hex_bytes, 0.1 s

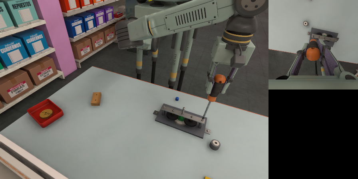R 258 304 392, 0 100 -1, -96 0 27, 29. Base. Camera 520, 0 63 78, 100 0 0

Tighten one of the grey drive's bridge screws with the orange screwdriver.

7FF7F78008027FD52AFFF800800800
